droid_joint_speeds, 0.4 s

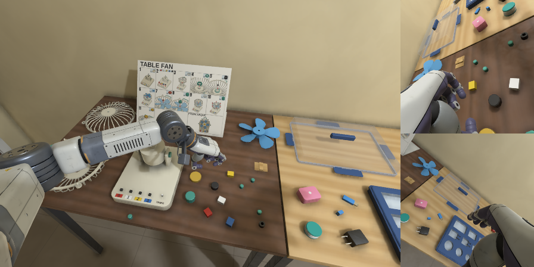R joints 96 116 -50 128 -72 91 -164, 279 -450 425, 0 0 -100, 100 0 0, 96, tips 15 -12 123, 21 106 124, 4 106 125, -13 107 122, -28 104 102. L joints 60 38 -74 96 76 -54 -15, 540 62 84, 0 0 -100, -38 93 0, 21, tips 17 -22 107, 17 -73 108, 6 -44 74, -10 -40 66, -21 -39 60. Torso joints 682. Base. Head 10 44. Camera 131 15 638, 71 13 -69, 17 -98 0

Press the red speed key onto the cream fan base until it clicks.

[0.00, 0.00, 0.00, 0.00, 0.00, 0.00, 0.00, 0.00, 0.000, 0.000, 0.000, 0.000, 0.000, 0.000, 0.000, 0.000, 0.000, 0.000, 0.000, 0.000, 0.000, 0.000, 0.000, -0.02, -0.11, -0.02, -0.03, 0.62, -0.46, -1.33, 0.78, 0.000, 0.000, 0.000, 0.000, 0.000, 0.000, 0.000, 0.000, 0.000, 0.000, 0.000, 0.000, 0.000, 0.000, 0.000, 0.000, 0.000, 0.000, 0.000, 0.00, 0.00]
